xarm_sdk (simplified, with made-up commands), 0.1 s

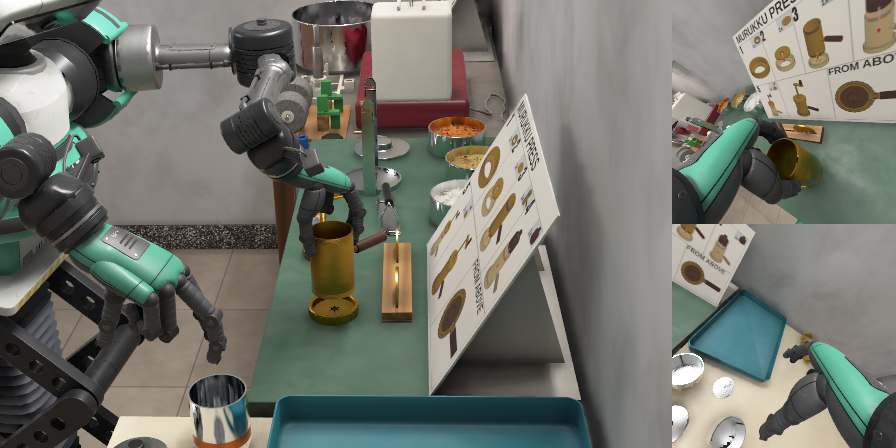R 417 -427 241, 0 0 -100, 100 0 0, 96, tips 15 -12 123, 24 105 124, 6 106 125, -10 40 66, -21 39 60. L 495 8 136, 0 -1 -100, -64 -77 0, 53, tips 15 -12 124, 24 -81 125, 6 -80 126, -10 -42 56, -22 -42 51. Camera 792 -1240 803, -20 87 -45, 98 20 -4
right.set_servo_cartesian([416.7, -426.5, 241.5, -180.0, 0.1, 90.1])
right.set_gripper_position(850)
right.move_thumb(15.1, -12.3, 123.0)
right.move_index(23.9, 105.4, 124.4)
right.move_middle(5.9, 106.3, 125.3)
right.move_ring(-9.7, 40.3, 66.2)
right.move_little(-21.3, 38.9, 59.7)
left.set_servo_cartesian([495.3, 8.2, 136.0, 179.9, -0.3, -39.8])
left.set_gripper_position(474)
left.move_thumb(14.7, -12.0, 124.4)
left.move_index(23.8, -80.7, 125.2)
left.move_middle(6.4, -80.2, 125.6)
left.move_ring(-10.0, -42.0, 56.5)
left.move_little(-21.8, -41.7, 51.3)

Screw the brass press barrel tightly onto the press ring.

right.set_servo_cartesian([416.4, -426.6, 241.3, -180.0, 0.0, 90.1])
right.move_thumb(14.9, -12.0, 123.1)
right.move_index(23.5, 105.5, 124.3)
right.move_middle(5.4, 106.3, 125.3)
right.move_ring(-9.7, 40.5, 66.1)
right.move_little(-21.2, 39.1, 59.7)
left.set_servo_cartesian([491.4, 25.1, 127.7, 180.5, 0.0, -14.8])
left.set_gripper_position(345)
left.move_thumb(18.2, -54.5, 112.1)
left.move_index(21.7, -58.8, 121.1)
left.move_middle(5.9, -58.2, 119.2)
left.move_ring(-10.4, -41.7, 56.8)
left.move_little(-21.2, -40.9, 51.9)
